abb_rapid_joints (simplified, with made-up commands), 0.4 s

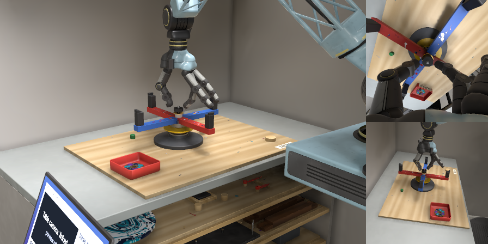R joints -41 41 -44 96 33 57 132, 741 129 153, 0 0 -100, -84 -54 0, 36, tips 0 -31 176, 30 124 157, 0 29 178, -30 121 160. Torso joints 534. Camera -524 1038 559, 77 -57 -29, -59 -81 0
MoveAbsJ [-41.0,40.7,-43.9,96.1,32.9,56.9,132.4], v10, fine, tool0;
g_MoveTo 36.4;
Set_thumb [0.0,-30.7,175.7];
Set_index [30.3,124.3,156.7];
Set_middle [0.0,29.0,177.9];
Set_ring [-30.3,120.9,160.4];
Set_torso [533.7];

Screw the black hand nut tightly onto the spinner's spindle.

MoveAbsJ [-39.6,39.6,-41.5,96.3,31.2,56.0,124.2], v30, fine, tool0;
g_MoveTo 35.9;
Set_thumb [0.0,-30.9,175.8];
Set_index [30.3,124.4,156.6];
Set_middle [0.0,28.9,178.1];
Set_ring [-30.3,123.4,157.8];
